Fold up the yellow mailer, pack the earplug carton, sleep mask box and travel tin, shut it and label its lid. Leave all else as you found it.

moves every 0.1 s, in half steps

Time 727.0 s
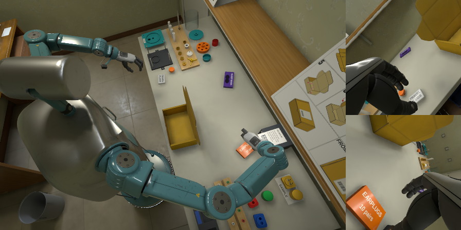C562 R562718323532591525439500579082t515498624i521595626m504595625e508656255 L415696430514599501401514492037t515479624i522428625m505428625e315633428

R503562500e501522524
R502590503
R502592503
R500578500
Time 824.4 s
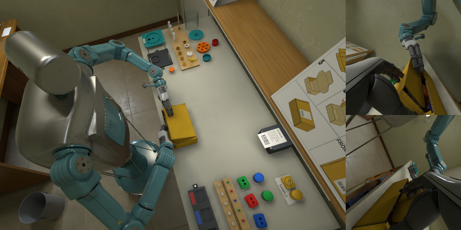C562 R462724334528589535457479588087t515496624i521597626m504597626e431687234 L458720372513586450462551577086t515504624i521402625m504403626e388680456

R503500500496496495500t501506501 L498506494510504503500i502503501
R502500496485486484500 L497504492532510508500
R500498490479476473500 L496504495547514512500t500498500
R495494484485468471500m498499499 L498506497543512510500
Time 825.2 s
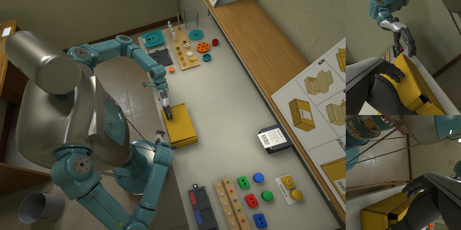C562 R460722328539585535427506568084t516498625i521597626m503597625e435681232 L457722373501599485468515594085t515503624i522403626m504403626e402673455

R494490476495470494500m501500500 L498510497521506504500
R497494487498484497500
L500502500504500502500i499499500
Li499498500
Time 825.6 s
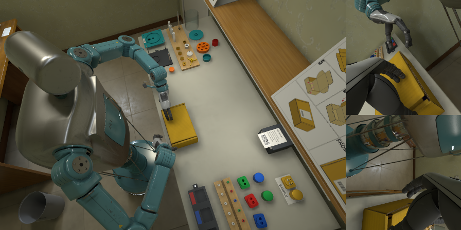C562 R459721325536585538418509557085t515497624i521597626m504597625e437679230 L457723373499600494470505595085t515504624i522405626m504402625e406673453

Lm500501500
L500502500
L499504498507502502500
L500508497514502505500
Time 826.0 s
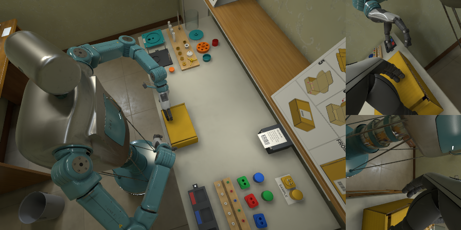C562 R459721325536585538418509557085t515497624i521597626m504597625e437679230 L457724373498600497470502595086t515504624i521403626m504402625e407673453

L502510496519502505500
L500510497519502505500
L500506497514502505500
L498508501507500502500m500501500
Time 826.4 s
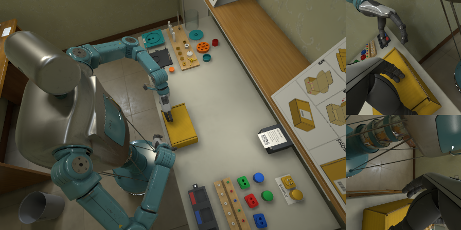C562 R459721325536585538419509557085t515497624i521597626m504597625e437679230 L457724372496600507472492596085t515504624i521403626m504403625e412672450

hold
Lm500501501
L498508501
R507488492501506502500t500505500i500497500m500495500 L499494506t500495500i500504500m500507501
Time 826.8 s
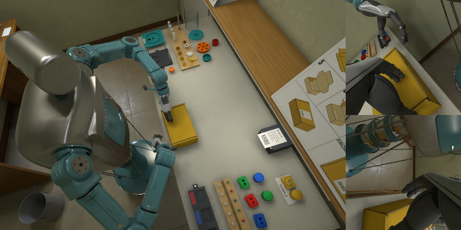C562 R459721325536585538419509557085t515497624i521597626m504597625e437679230 L457724372496600507471492595085t515503624i521403626m504403624e412672450

R523460474502520509500t500510500i500491500m500490500 L498458514502498503500t500489500i500509500m500512501
R540440457503542518500t500512500i500489500m500488500 L501428534500490500500t500488500i500511500m500513501
R557442446506568528500t500511500i500490500m500488500 L505428565494472495500t500488500i500511500m500512500
R566454441510588535500t500511500i500490500m500488500 L508442592491458492500t500488500i500511500m500512500
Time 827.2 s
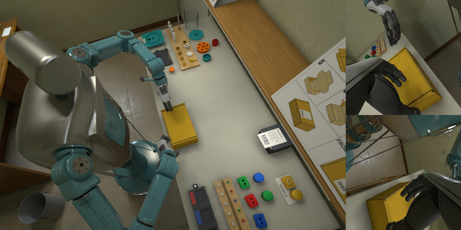C562 R468710315535590527445496583058t515510624i521585626m504582625e434672223 L458712382497600505458495591057t515489624i521417626m504419625e408667456

R566460439511596540500t500510500i500489500m500488500 L509452609490450490500t500489500i500511500m500512500
R561460438511598540500t500510500i500489500m500494500 L507456614489446489500t500490500i500512500m500505500
R555460437511598540500t500503500i500495500m500495500 L501458613489446489500t500493500i500506500m500505500
R549458439511598540500t500503500i500495500m500497500 L499458610489446489500t500498500i500504500
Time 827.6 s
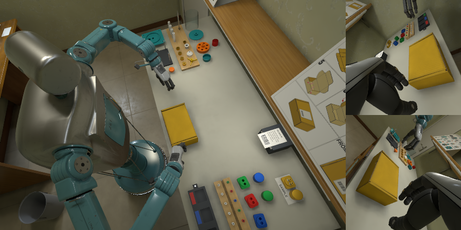C562 R480702301522597514516483597039t516520625i521574626m504573625e427660214 L459702405505600497427506568035t515478624i521428626m504428625e386656468

R548460440511598540500t500500499m500499500 L498458608489446489500i500502500m500501500
R540466451509584534500t500512498i500490498m500497499 L497466591490454490500t501491498i500508498m500503499
R524482472505548519500t500502500i500499500m500499500 L498482550495474494500t500499500i500501500m500501500
Rt500508499i500495499m500496500 L500496513499492498500t500499500
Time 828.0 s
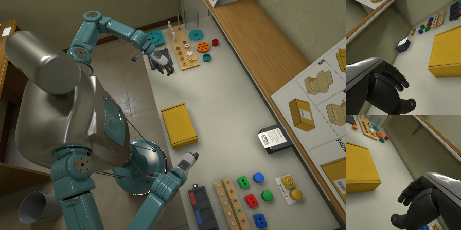C562 R486696293509599511561486578029t515525624i521568625m504571625e425653211 L459696420512599493413514546028t515475624i521433625m504430625e370645472

R502500499t500497501i500504501m500500501 L500500500
L500500500t500501500
Rm500502500
B502498508
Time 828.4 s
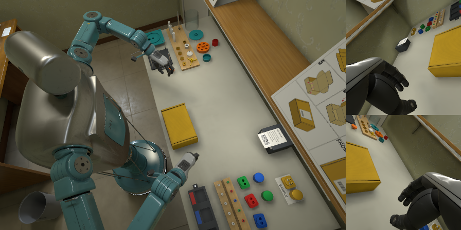C562 R486696293509599511561486578032t515524624i521571626m504571625e425653211 L459696420512599493413514546031t515476624i521431626m504430625e370645472

B507495524
B512492542
B515490554
B516489558
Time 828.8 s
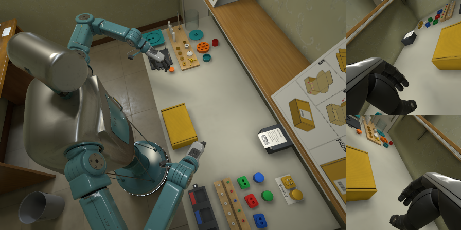C562 R497696307507599512550486585033t515523624i521571626m504571625e444653215 L453696429513599495407514534031t515476624i521431626m504430625e360645469

B515490553
B511492541
B506496523
hold
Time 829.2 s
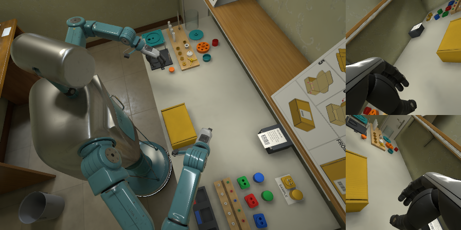C562 R504696318506599513541486590033t515523624i521571626m504571625e464653224 L447696435513599496404514524031t515476624i521431626m504430625e349645464

hold
hold
hold
hold
hold
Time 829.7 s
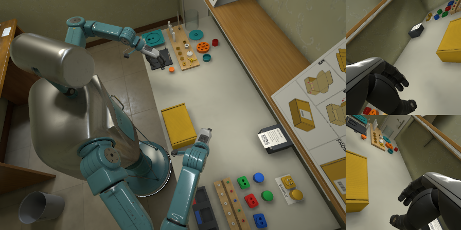C562 R503696318506599513541486590033t515523624i521571626m504571625e463653223 L447696435513599496404514525031t515476624i521431626m504430625e349645464

R528484504482474476500
R556470507465448451500
R569472510456436443500
R567484509453434445500
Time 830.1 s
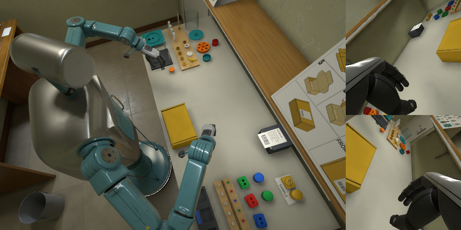C562 R514692319531595498511498599033t515523624i521571626m504571625e470659231 L447696435513599496404514525031t515476624i521431626m504430625e349645464

R563496507451432447500
R562508505450432448500
R561518503449430451500
R561522503446430453500
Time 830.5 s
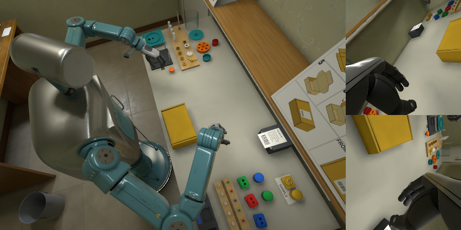C562 R528692319566575491469537587033t515523624i521571626m504571625e478661241 L447696435513599496404514525031t515476624i521431626m504430625e349645464

R560528502445430454500
R558534500443430456500
R560542499441432457500
R564552498439434461500
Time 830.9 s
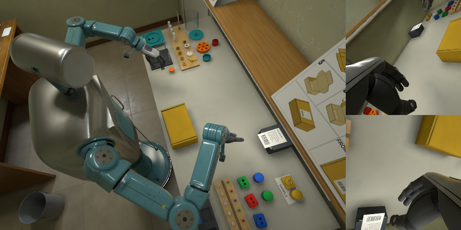C562 R542698320587549505454578542033t515523624i521571626m504571625e482662248 L447696435513599496404514525031t515476624i521431626m504430625e349645464

R568566500443440466500
R570576502450448471500
R558576503467466480500
R548572506481482489500
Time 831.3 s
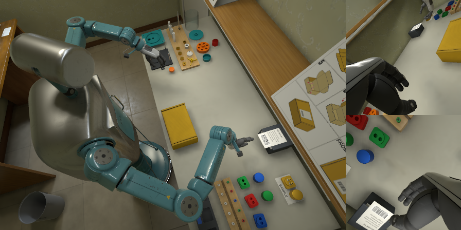C562 R556712321591535523465593495033t515523624i521571626m504571625e484665255 L447696435513599496404514525031t515476624i521431626m504430625e349645464

R538568506492492496500
R532560508
R516538505
R504514502
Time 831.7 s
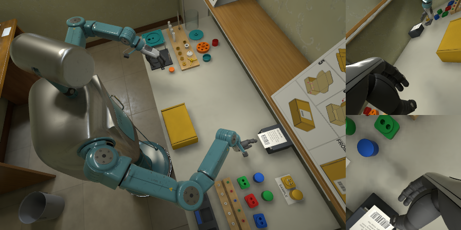C562 R563724322590535525467594490033t515523624i521571626m504571625e484670262 L447696435513599496404514525031t515476624i521431626m504430625e349645464

R500502500
R500500500
hold
R510500503500500503500
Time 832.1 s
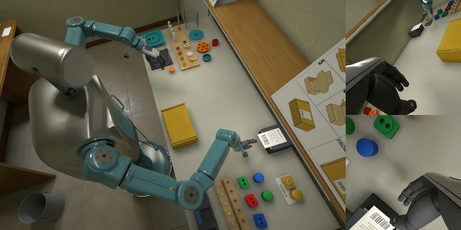C562 R563724322590535525466594491033t515523624i521571626m504571625e484670262 L447696435513599496404514525031t515476624i521431626m504430625e349645464

R529500508498500507500
R540500512498498507500
R539502511498498507500
R532508508499500506500
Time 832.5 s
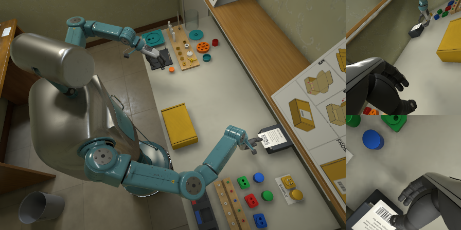C562 R570725324588540525462592489033t515523624i521571626m504571625e487669269 L447696435513599496404514525031t515476624i521431626m504430625e349645464

R529510508
R529510508500500503500
R527510509498500504500
R521508507
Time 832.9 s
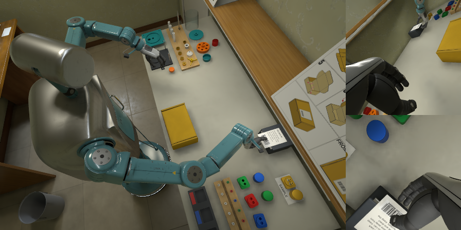C562 R576727326587542525459591489033t515523624i521571626m504571625e488668278 L447696435513599496404514525031t515476624i521431626m504430625e349645464

R510504503
hold
hold
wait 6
Rt500506500i500493500m500495500
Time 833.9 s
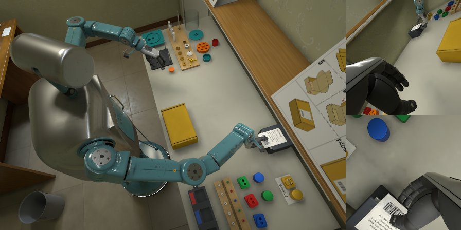C562 R577727326587542525460591489033t515523624i521571626m504571625e489668281 L447696435513599496404514525031t515476624i521431626m504430625e349645464

hold
Ri500493500m500495500
Rt500505500i500493499m500495500
Ri500493500m500495500
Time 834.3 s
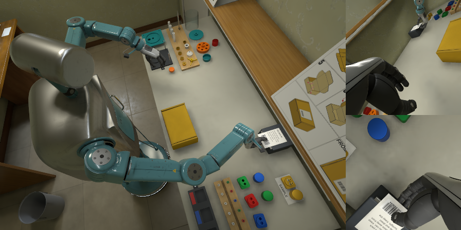C562 R577727326587542525460591489019t516530624i521562626m504565625e489668281 L447696435513599496404514525031t515476624i521431626m504430625e349645464

Rt500504500i500494500m500495500
Rt499504500i500494500m500495500
Rt499505500i500493500m500495500
Rt500505500i500494500m500495500
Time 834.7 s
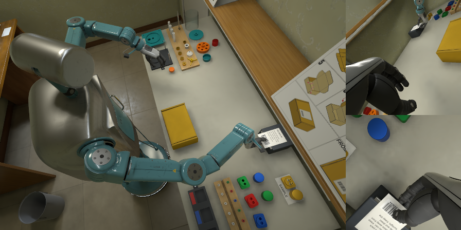C562 R577727326587542525460591489007t515535625i521555626m504559625e489668281 L447696435513599496404514525031t515476624i521431626m504430625e349645464

Rt500505500m500495500
Rt500505500m500495500
Rt500500499m500495500
Rt501508497i500492497m500499499
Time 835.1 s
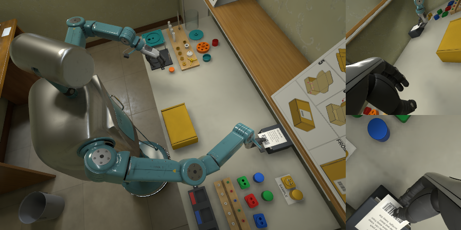C562 R577727326587542525460591489000t515537625i521552626m504553626e489668281 L447696435513599496404514525031t515476624i521431626m504430625e349645464

Rt502515494i499487495m500498497
Rt502521492i498485494m500497497
hold
hold
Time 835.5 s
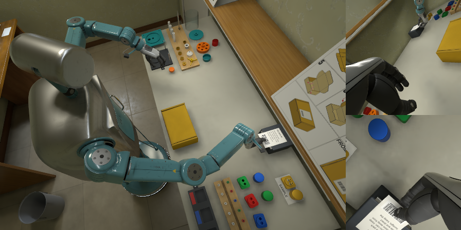C562 R577727326587542525460591489000t514538624i517549625m504551623e489668280 L447696435513599496404514525031t515476624i521431626m504430625e349645464

hold
R498488501
R497474502
R496464501
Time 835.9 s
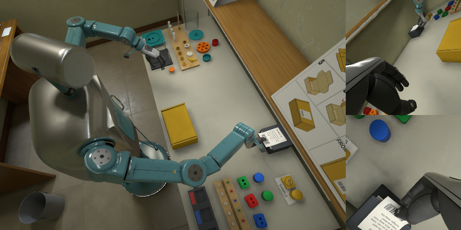C562 R577725326587542525459591489000t514539624i517549625m504551623e489667279 L447696435513599496404514525031t515476624i521431626m504430625e349645464

R496460498
R492454496
R482446496502500496500
R471438492502500493500
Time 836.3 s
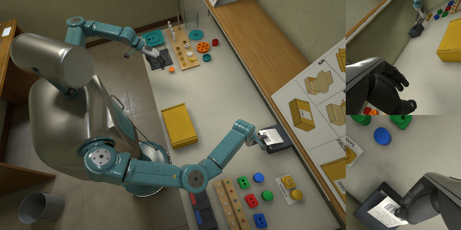C562 R575715326588541525461591489000t514539624i517549625m504551623e490664273 L447696435513599496404514525031t515476624i521431626m504430625e349645464

R463438488501500492500
R460438488503500490500
R464442490504500492500
R477462493
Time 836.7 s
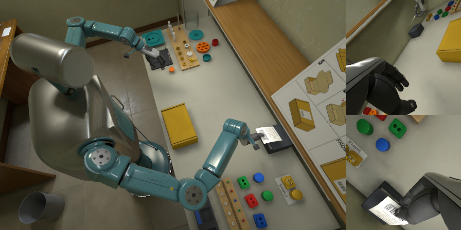C562 R567702323590535525466594491000t514539624i517549625m504551623e488661261 L447696435513599496404514525031t515476624i521431626m504430625e349645464

hold
hold
hold
hold
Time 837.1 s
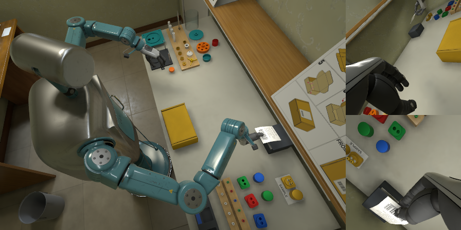C562 R566700323590535525467594491000t514539624i517549625m504551623e488660260 L447696435513599496404514525031t515476624i521431626m504430625e349645464

R461498525499496498500
R422496550499494498500e498502497
R401496561502494499500
R401496561502494499500
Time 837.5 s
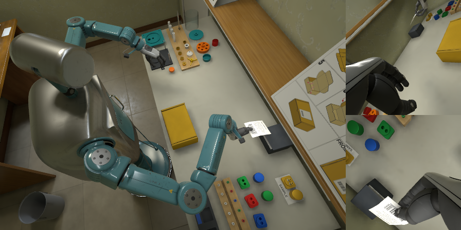C562 R553699331590534528468594490000t514539624i517549625m504551623e487661260 L447696435513599496404514525031t515476624i521431626m504430625e349645464

R402498560500494500500
R404496559500494500500
R402496560502494499500
R402498560502494499500
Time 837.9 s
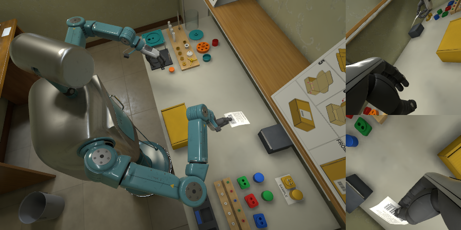C562 R532698344589533532469594489000t514539624i517549625m504551623e488664265 L447696435513599496404514525031t515476624i521431626m504430625e349645464

R402496560500494500500
R404496562500494500500
R404496562
R404496559502494499500
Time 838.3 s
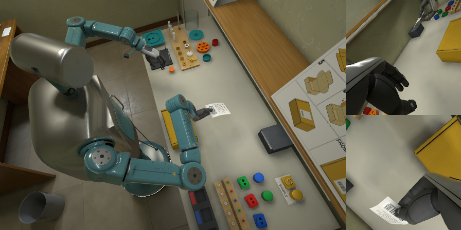C562 R511698357588532536470595488000t514539624i517549625m504551623e488669278 L447696435513599496404514525031t515476624i521431626m504430625e349645464

R404496559500494497500t503519492i502486494
R402496560499494498500
R402496560500494500500i501488495
R410496557500494500500t500519492i498493497e479504584
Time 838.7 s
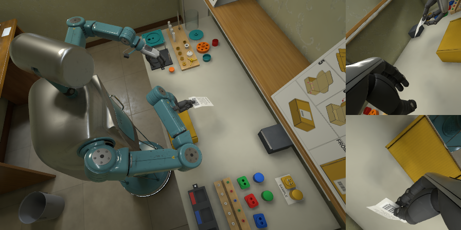C562 R491697370586531540472595487000t516539624i523548625m504553624e485672296 L447696435513599496404514525031t515476624i521431626m504430625e349645464

R441498535e487496555
hold
Rt501518493i498490496m501495498
hold
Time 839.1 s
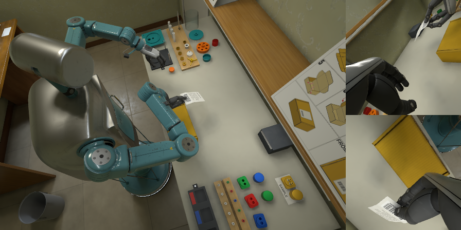C562 R483696374586531541472595486000t515540624i521550625m504553624e483672304 L447696435513599496404514525031t515476624i521431626m504430625e349645464

Rt501517493i499488495
B495500496
B483500485
B468500471
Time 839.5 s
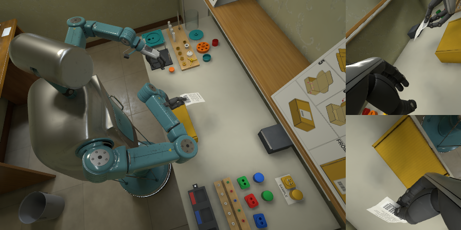C562 R482697372586531539471595487000t515540624i522549625m504552624e480672300 L447697433513599496405514526031t515476624i521431626m504430625e349645464

Rt502518493i498490496m500495497 B456501461
B453501458
B459501463
R502502503 B473500475
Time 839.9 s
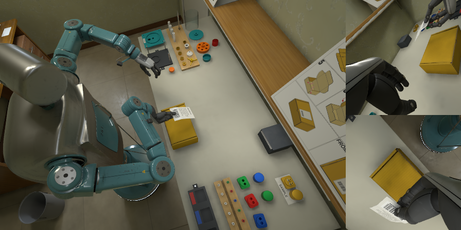C562 R468696351591531529471595490000t515540624i520549625m504552624e458672281 L440696416513599495408514538031t515476624i521431626m504430625e347645459

Ri500488495 B489500490
hold
Ri499490496
Ri497493497
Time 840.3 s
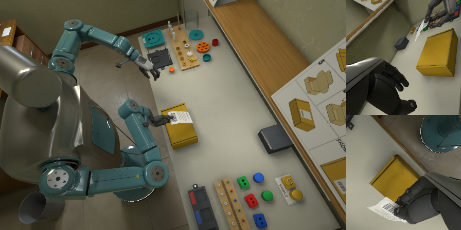C562 R466697349591531527470595491000t516540624i523548625m504552624e455672279 L440697414513599494409514539031t515476624i521431626m504430625e347645458

hold
Ri498491496
hold
hold
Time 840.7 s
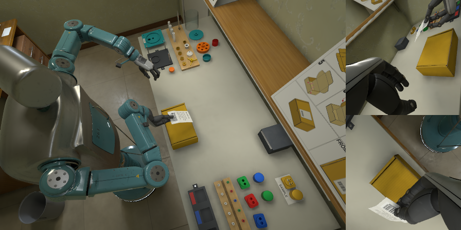C562 R466697349591531527470595491000t515539624i521548625m504552624e455672279 L440696414513599494409514539031t515476624i521431626m504430625e347645458

hold
R489532496502500499500 L533508467502516503500
R479566493502500496500 L565518434504530505500
R479580493 L582522416505538506500
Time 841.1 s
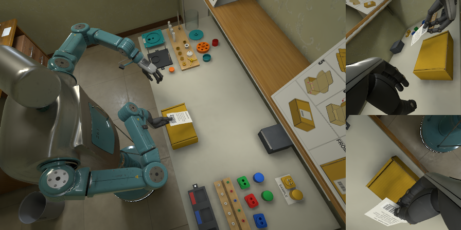C562 R464703348591530527472595491000t515539624i521548625m504552624e453675277 L446698408510599494413512549031t515476624i521431626m504430625e357653457

R486572495 L579520416506538505500
R492544496 L578520417505538504500
R499516498 L576520418505538504500
L579522419506538505500
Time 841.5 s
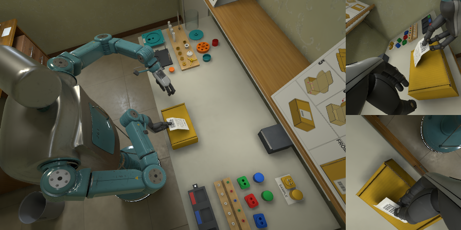C562 R462713348592529527472596492000t515539624i521548625m504552624e451679276 L462703390505600496430506571031t515476624i521431626m504430625e383664448

R500500500 L579520419506538505500e615508426
Rm500494497 L578520417504538505500e610500417
L572520424504534505500
L546514452504522502500
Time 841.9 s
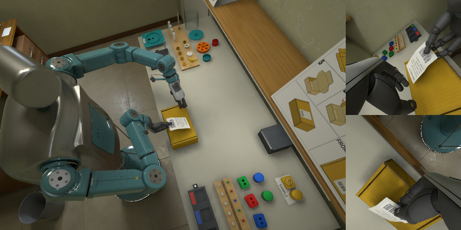C562 R462713348592529527472596492000t515539624i521548625m504552624e451679276 L478707374500600499452501588031t515476624i521431626m504430625e406665430

L518504481502508499500
hold
hold
hold
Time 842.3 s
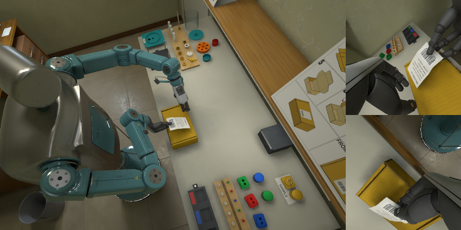C562 R462713348592529528472596492000t515539624i521548625m503552624e451679276 L480708371500600500455500589031t515476624i521431626m504430625e409665427

hold
R503516500 L506514465
R506530501500500503500 L510530431
R507538499 L513542419
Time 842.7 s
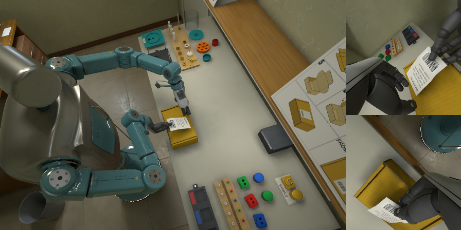C562 R463716348591530527471595491000t515539624i521548625m503552624e450680275 L481711364500600500455500589031t515476624i521431626m504430625e411666423

R506534501 L511544433
R504522502498500501500 L507550457
R501508502 L504552476
L501544489
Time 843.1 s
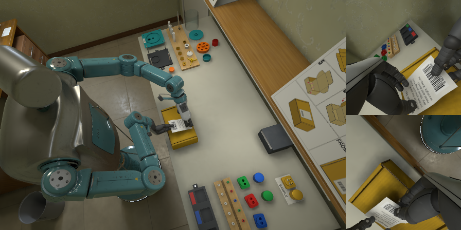C562 R464721348591531527470595491000t515539624i521548625m504551624e450681275 L483721354500600500455500589031t515476624i521431626m504430625e414671415

L500532497
L500516500
hold
L500508503i500499500
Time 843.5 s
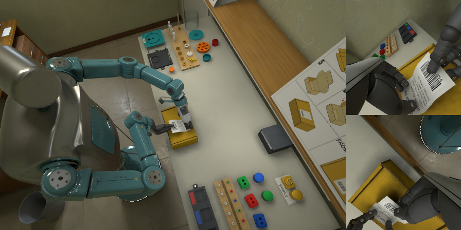C562 R464721348591531527470595491000t515539624i521548625m504550623e450681275 L483724353501600499455501589030t515476624i521431625m504431625e414673413

Lm500498501
hold
R500496500t501510497i500496499m500498499 Li500498500
R501492502t499500500i500501500m500501500
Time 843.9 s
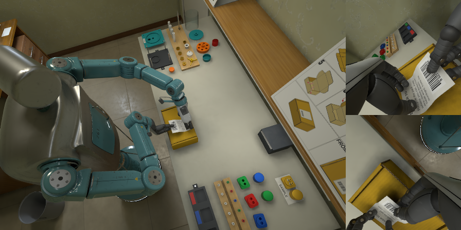C562 R464720348591531527470595491000t515539624i521549625m504550623e450681275 L483724353501600499455501589030t515476624i521431625m504431625e414673413

R503490500t500499500 Lm500497501
R503490500t500499500i500502501m500502500
R501492502t500499499i500503501m500502500
R501492502t500498499i500504501m500503500
